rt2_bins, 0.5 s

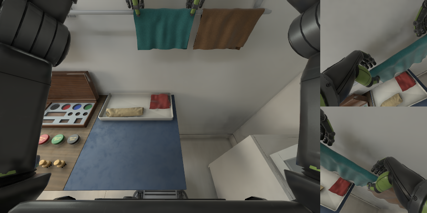R 642 -115 1330, 6 15 -99, 100 5 7, 37, tips 15 21 125, 21 72 125, 4 73 126, -12 74 122, -27 76 110. L 643 79 1327, 6 -11 -99, -100 5 -6, 37, tips 15 -21 124, 21 -73 125, 4 -73 125, -12 -73 122, -28 -75 109. Base. Head 0 49. Camera 103 0 1390, 66 0 -75, 0 -100 0

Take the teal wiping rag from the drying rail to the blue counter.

0 129 128 126 128 129 128 185 128 133 129 128 125 129 128 123 128 128 124 128 128 126 128 128 128 127 128 129 128 179 128 125 129 128 132 128 128 132 128 128 132 128 128 132 128 128 128 128 128 128
